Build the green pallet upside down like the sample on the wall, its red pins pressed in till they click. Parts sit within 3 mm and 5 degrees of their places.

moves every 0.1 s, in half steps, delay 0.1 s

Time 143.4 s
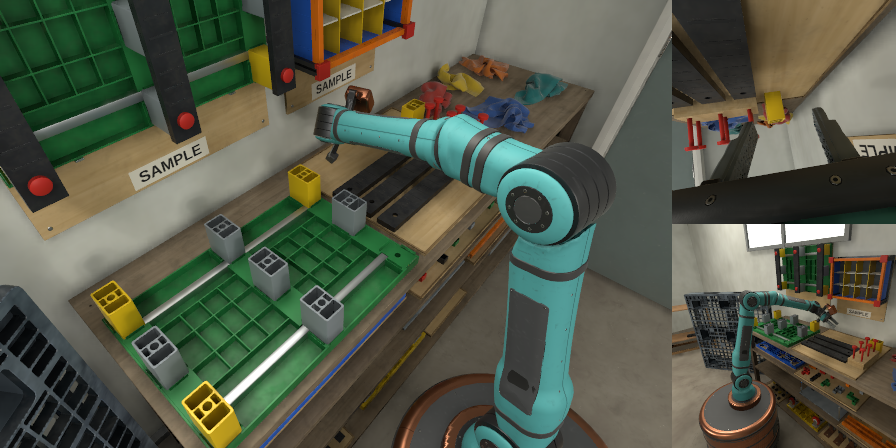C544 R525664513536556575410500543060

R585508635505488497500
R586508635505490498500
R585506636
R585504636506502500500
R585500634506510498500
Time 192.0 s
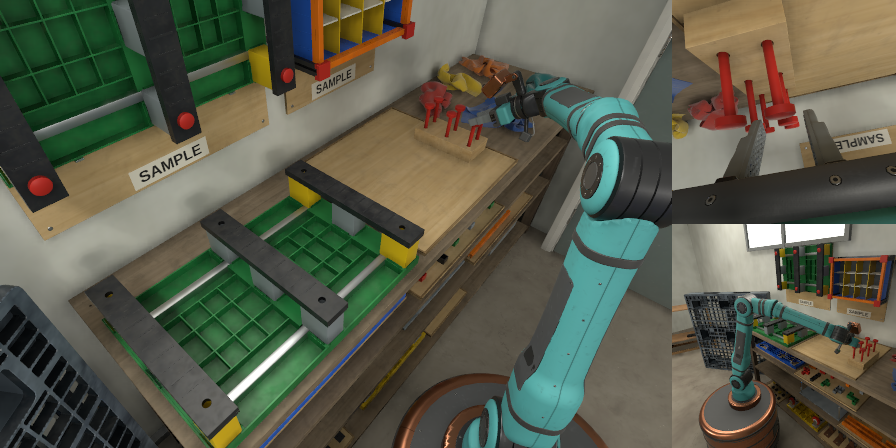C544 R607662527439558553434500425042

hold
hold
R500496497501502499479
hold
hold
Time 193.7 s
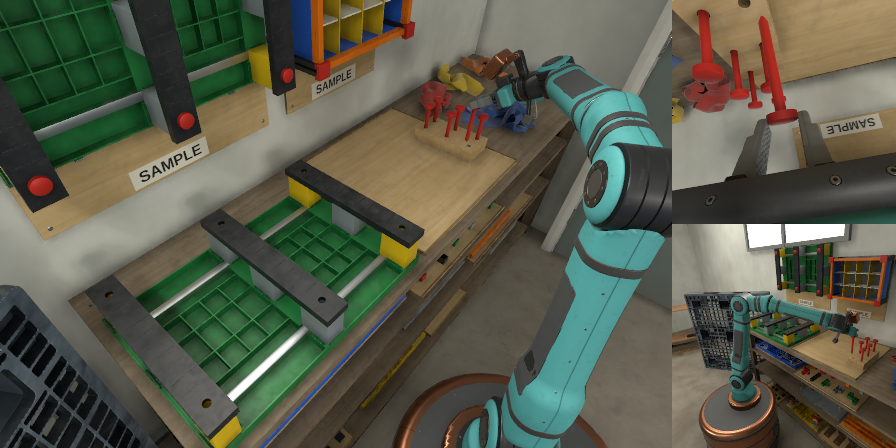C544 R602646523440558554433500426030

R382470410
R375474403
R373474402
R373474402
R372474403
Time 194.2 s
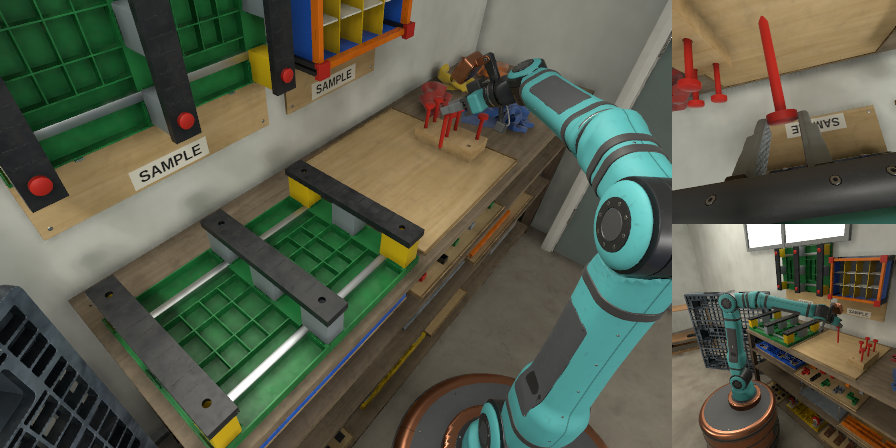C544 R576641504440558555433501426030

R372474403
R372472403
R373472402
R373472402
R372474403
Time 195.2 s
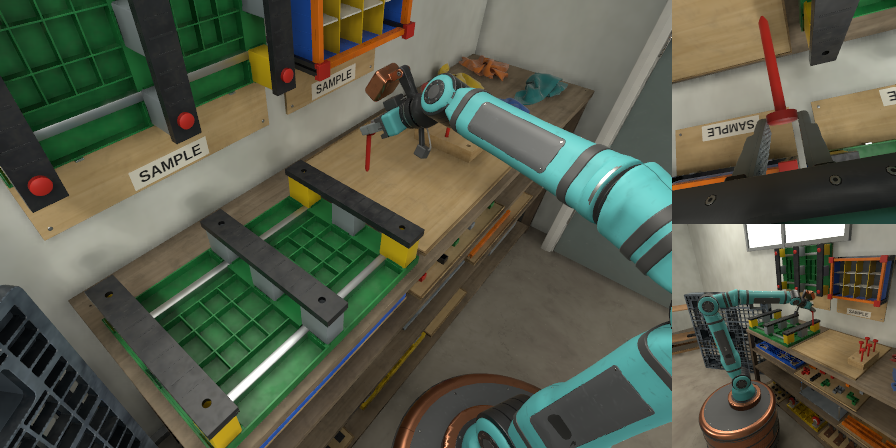C544 R520631463440559555433501426030

R372484403
R370486402
R370490402
R369492403
R369494403
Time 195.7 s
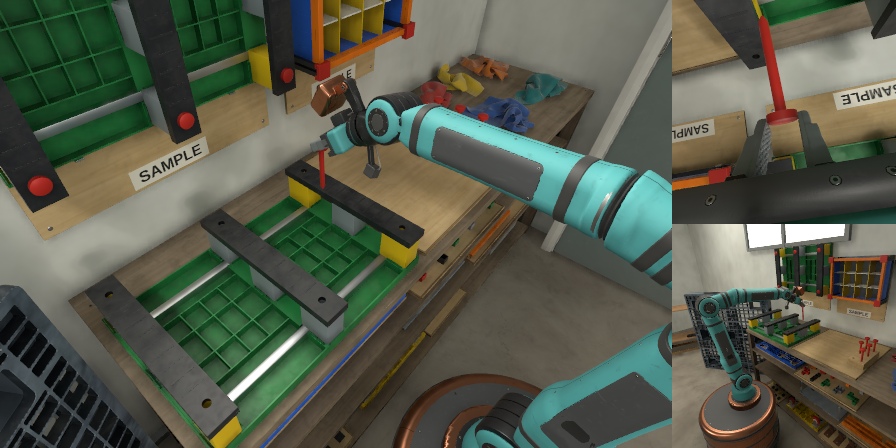C544 R492629442440559555433501426030

R369496403
R370496402
R369498403
R370498404
R370500404499498501500
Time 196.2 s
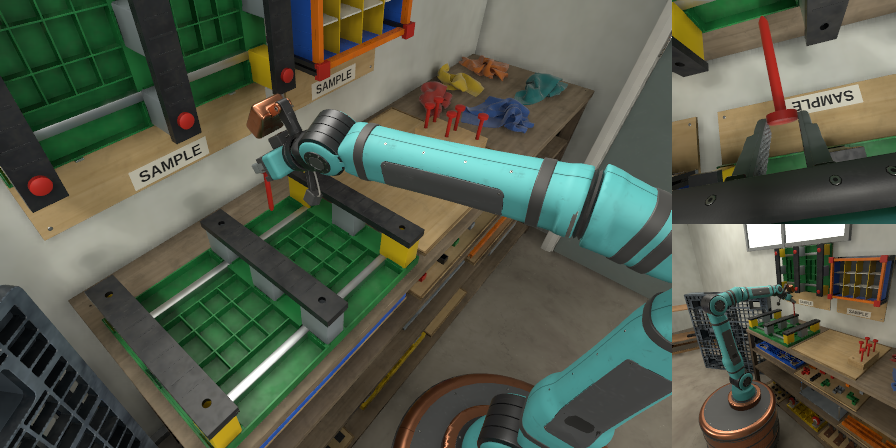C544 R463628421440558555433501426030

R370500404
R370502404
R371500404
R371500404
R371500404
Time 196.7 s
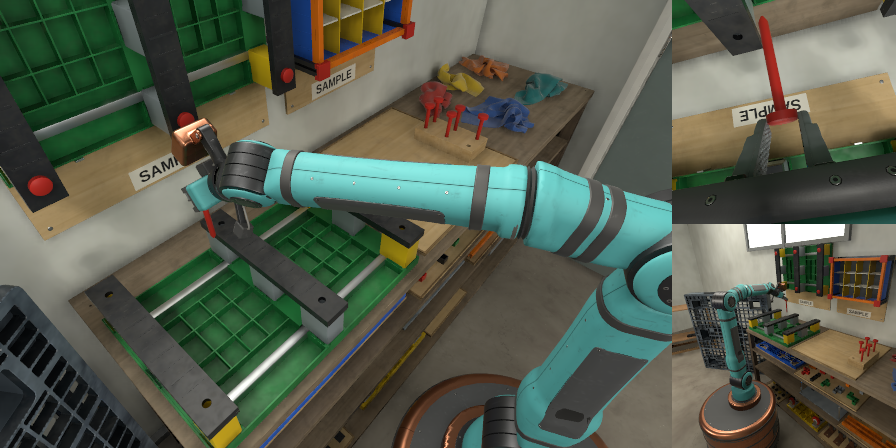C544 R435629400440559554433500425030

R372500405
R374504404
R375506405
R386510412
R399512424
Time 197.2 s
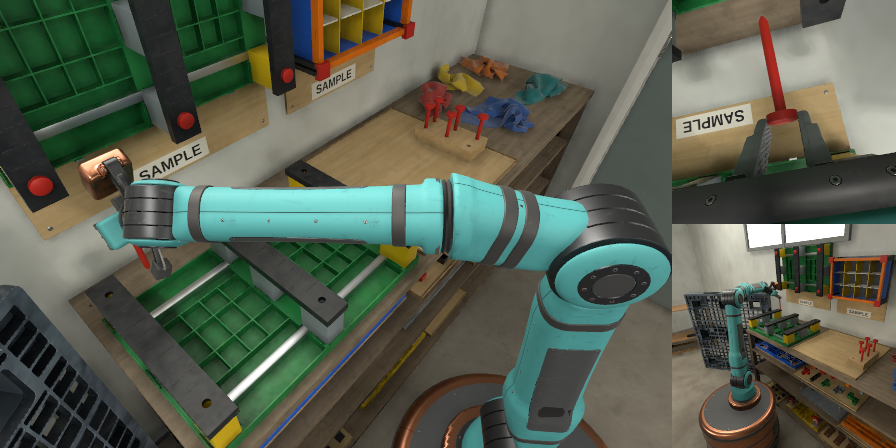C544 R406630380440559554433500425030

R424512442
R448508460
R474504477
hold
hold
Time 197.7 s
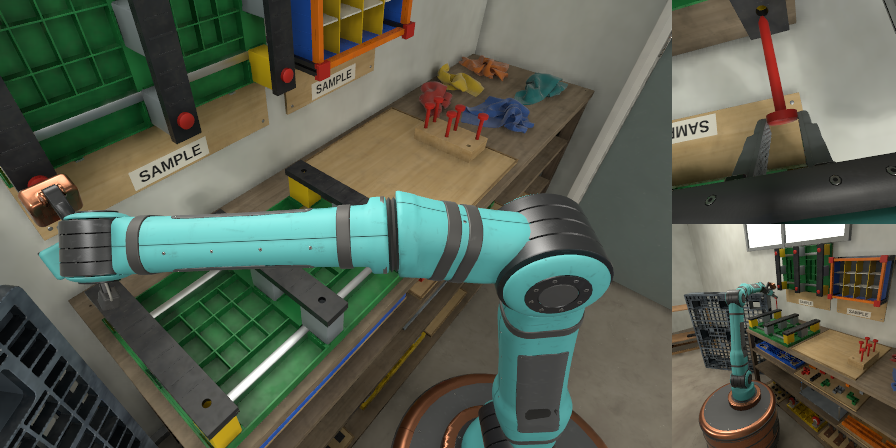C544 R392632369439558554434500425030

hold
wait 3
R505496503
hold
hold
hold
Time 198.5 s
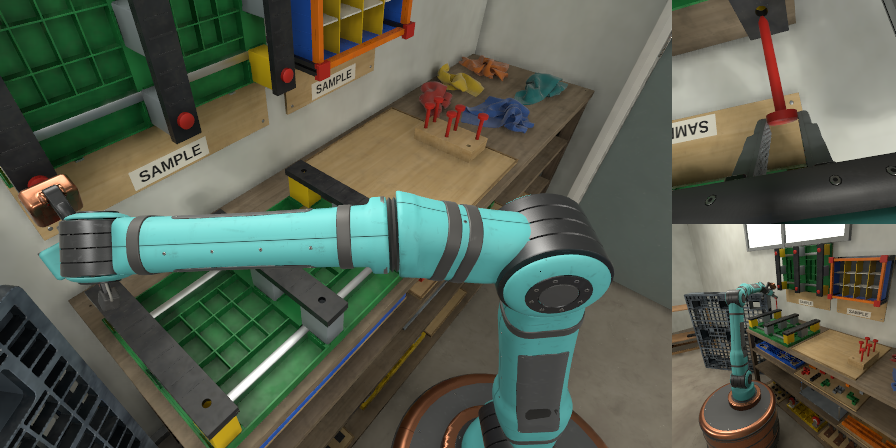C544 R393632370439558554434500425030

hold
R503498500
R503500500
R504504502
R504506502
R503508500
R503510500
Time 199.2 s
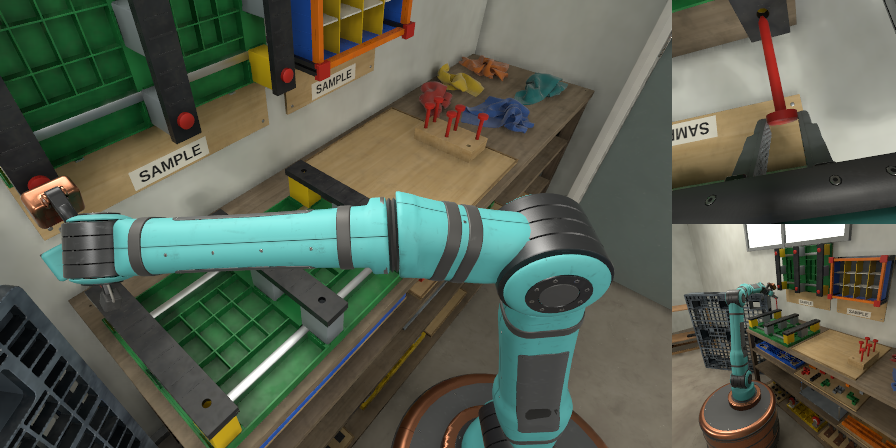C544 R393634370439558554434500425030

R503512500
R503512500
R504512499
R504512499
R503510500
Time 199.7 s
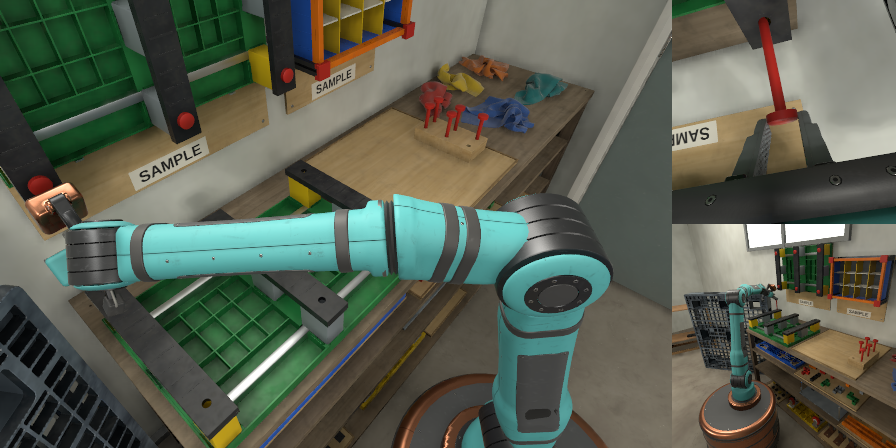C544 R393637370439558554434500425030

R503508500
hold
hold
hold
R503510500500490500500
R501524499500478500500
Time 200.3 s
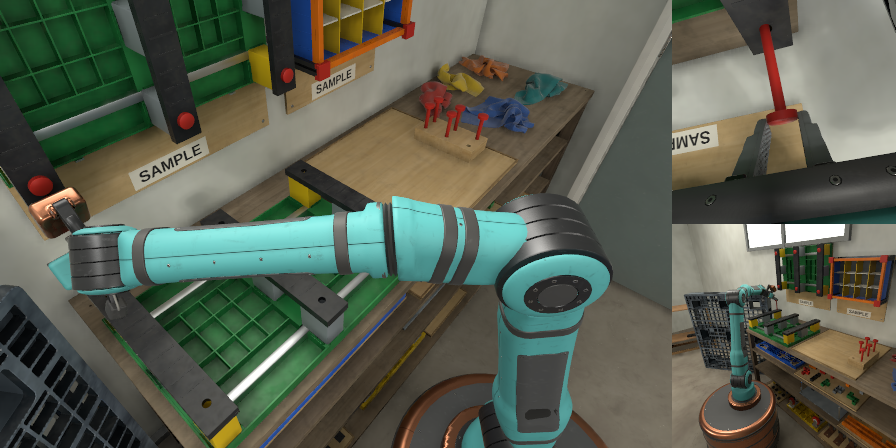C544 R393639370439558554434500425030

R502540499500462500500
R503546497500450500500
R503548498498444501500
R503540498499450503500
R502532499499456503500
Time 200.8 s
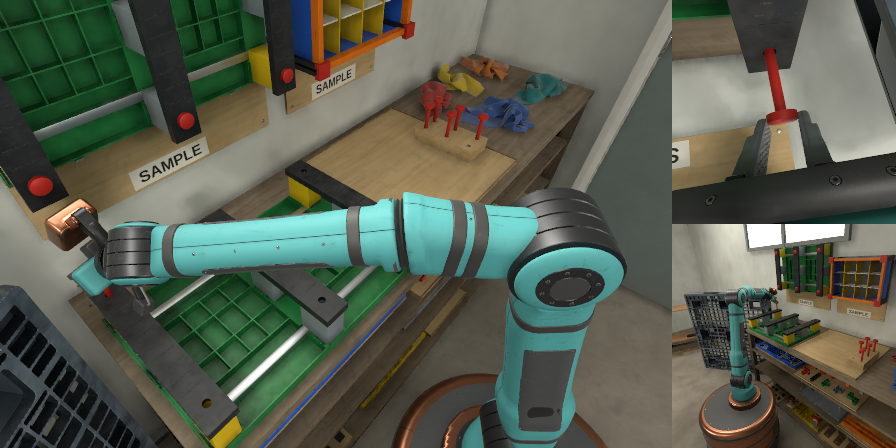C544 R392647369427559535457501410030

R502528499501462502500
R504526499500464500500
R502528499500472500500
R502534500500482500500
R502538500
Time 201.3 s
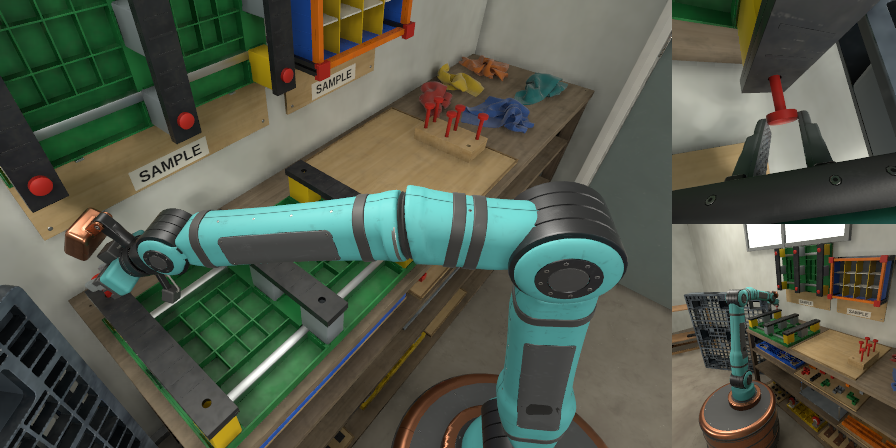C544 R392655369420558513484500401030

R504536497
R504526498
R504520498
R502512500500500500510
hold
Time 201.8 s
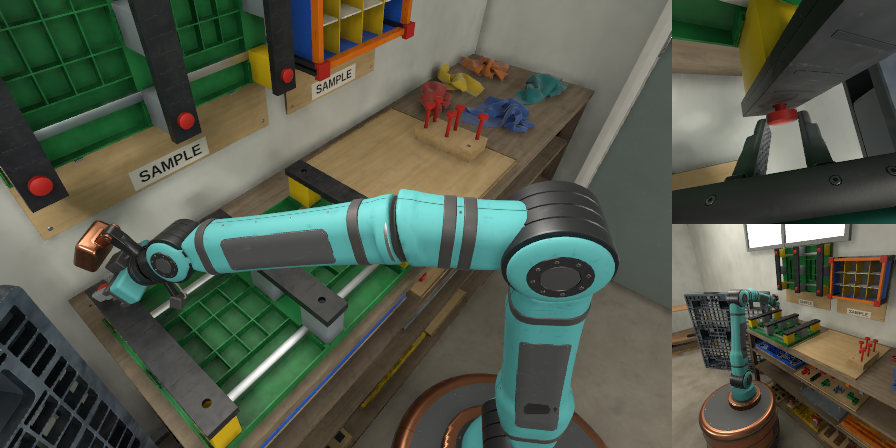C544 R392662369419558510488500401030

hold
hold
R502486500
R502470500499500496500
R502460500499500494500
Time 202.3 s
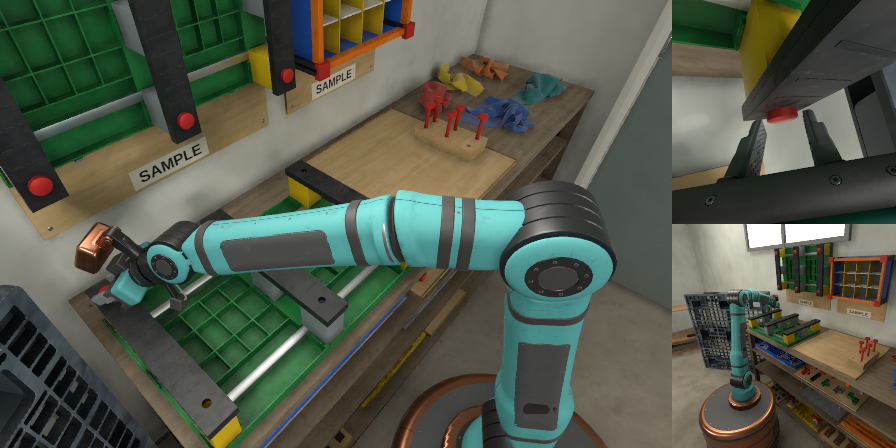C544 R392663369420559510488500401040

R502464500499500492500
R502476500499500494473
R502486500
hold
hold
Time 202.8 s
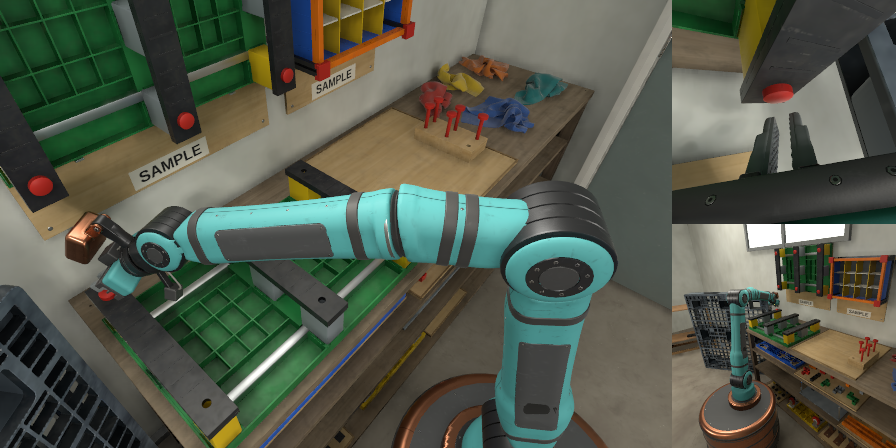C544 R392657369422562510488500401013

R504500499
R502510500
R502518500
R502522500
R502522500
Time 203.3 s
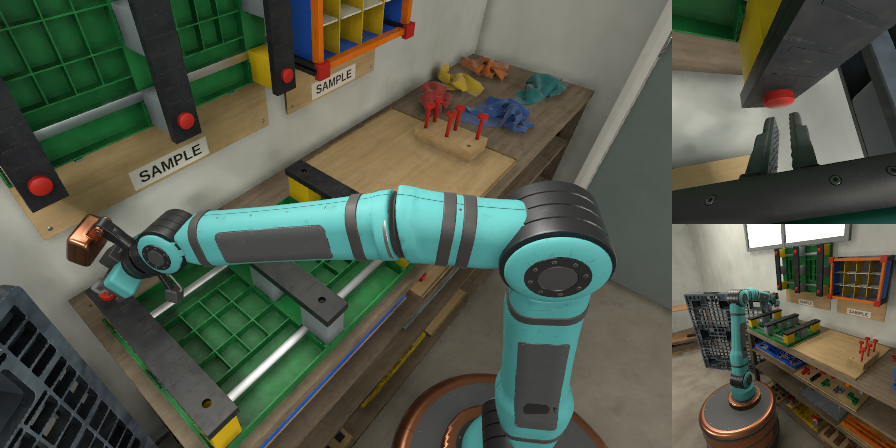C544 R392660369422562510488500401013

R502522500500500498500
R500520500500500496500
R500524500
R498528500499500494500
R498530500
hold
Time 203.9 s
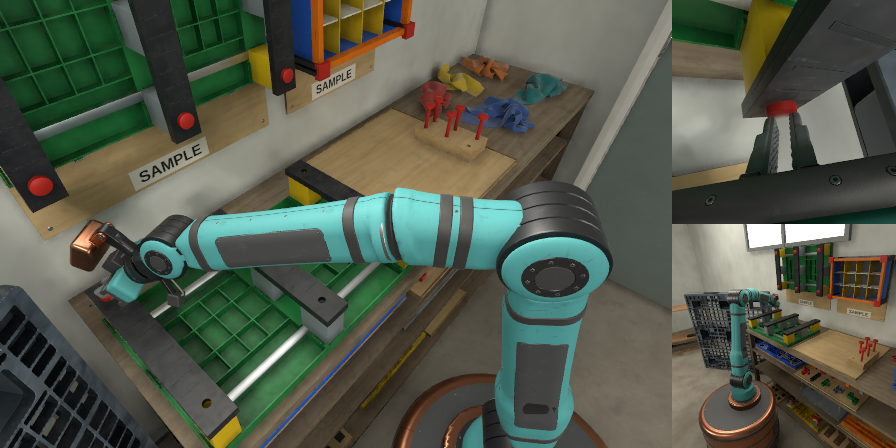C544 R392662369422562510488500401013

hold
R502500500500500496500
R508472503500500500500
R528460517500502500500
R555454535500504502529
R588468559500506500500
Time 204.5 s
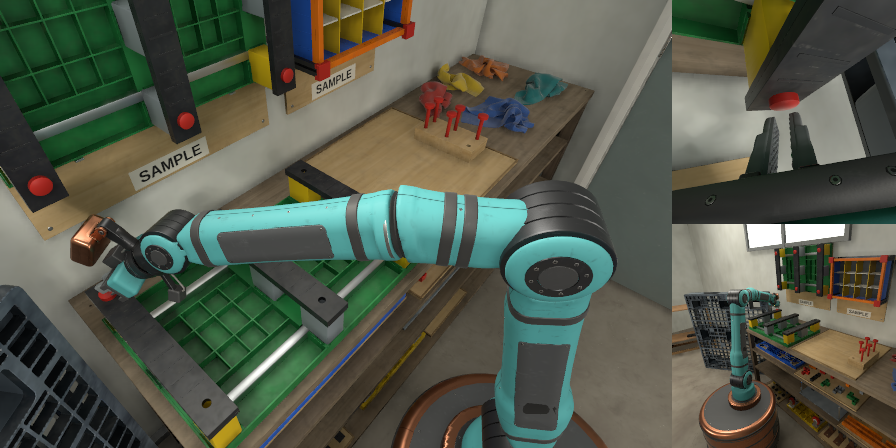C544 R394659371422562510487500401013

R607482578500508500500
R622492591500510500500
R630494597500510502500
R633496599500510502500
R634496599500510500500
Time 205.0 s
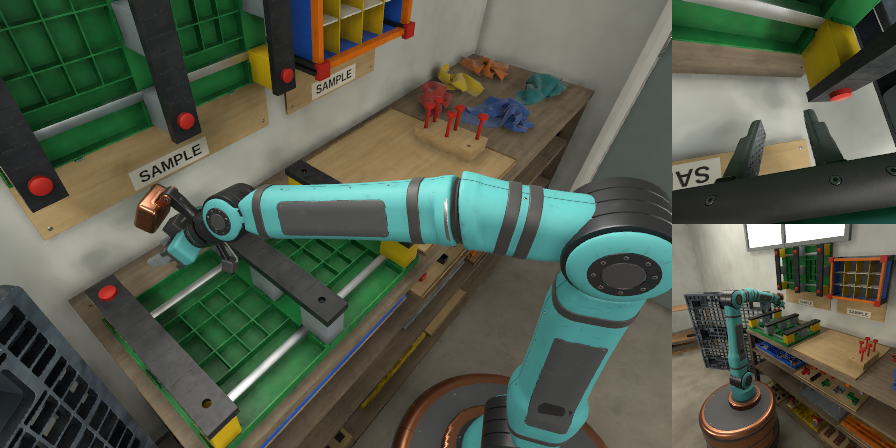C544 R418656388422561515481500402042

R634496600500512500500
R634496600500512500500
R634496600500512500500
R634498598502510500500
R634498599502510499500
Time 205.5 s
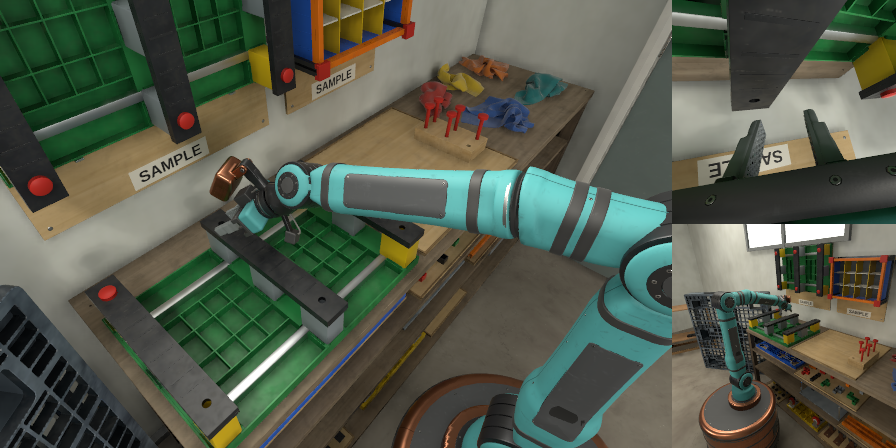C544 R447656410423561520474499404042

R634498599502512499500
R634498600502512499500
R634498600502512499500
R633498601500510500500
R632498600500512500500
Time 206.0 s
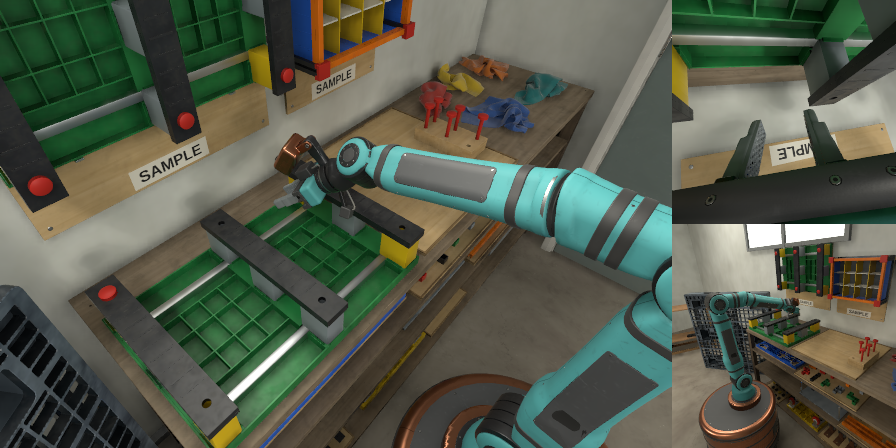C544 R475655432425560527466500406042

R633500601500512500500
R634498599502512499500
R633498600502510499500
R633498600502510499500
R634498601502512499500
